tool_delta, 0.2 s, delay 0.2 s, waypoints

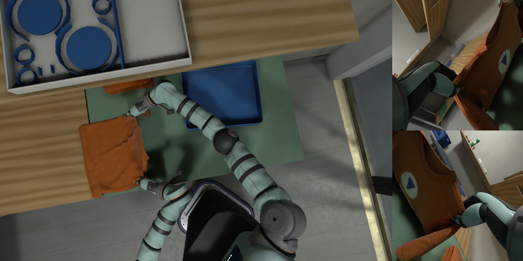R -251 1068 192, -39 92 1, -79 -33 -51, 0, tips 10 38 103, 18 41 104, 5 46 106. L -201 1068 -79, -34 94 7, 92 35 -18, 0, tips 12 -39 102, 19 -46 105, 4 -46 104. Base. Camera 1244, 0 99 11, 100 0 0

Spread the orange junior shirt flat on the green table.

R501495503500500500500t507529482i498481488m499486492 L502503503500500500500t505472482i497523487m500509495 B500500500
